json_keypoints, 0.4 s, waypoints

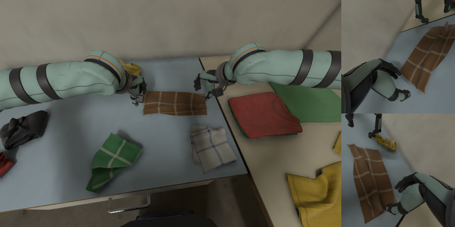R 569 -161 198, 1 1 -100, 90 43 1, 41, tips 13 12 104, 18 66 105, 4 66 105. L 559 63 198, 1 0 -100, -94 34 -1, 41, tips 12 -13 104, 18 -66 105, 3 -67 105. Base. Head -5 38. Camera 228 -8 565, 57 -7 -82, -8 -100 2
{"right": {"points": [567.5, -161.5, 318.4, 541.4, -174.1, 198.0, 596.6, -147.5, 198.9], "thumb": [12.5, 12.3, 104.5], "index": [17.8, 66.0, 105.1], "middle": [3.6, 66.3, 105.1]}, "left": {"points": [557.7, 63.7, 317.9, 530.4, 73.6, 197.5, 587.9, 52.8, 198.3], "thumb": [12.5, -12.6, 104.5], "index": [17.8, -66.1, 105.1], "middle": [3.2, -66.6, 105.4]}, "base": [0.0, 0.0, 0.000], "head": [-0.087, 0.664]}

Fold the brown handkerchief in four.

{"right": {"points": [588.1, -132.6, 318.1, 565.2, -150.9, 197.5, 614.0, -110.6, 198.7], "thumb": [12.5, 11.2, 104.5], "index": [17.8, 66.8, 105.1], "middle": [3.6, 67.6, 105.1]}, "left": {"points": [554.6, 60.2, 317.9, 530.8, 77.0, 197.3, 582.3, 40.4, 198.6], "thumb": [12.5, -11.2, 104.5], "index": [17.8, -66.6, 105.1], "middle": [3.2, -67.3, 105.4]}, "base": [-0.1, -0.1, 0.000]}
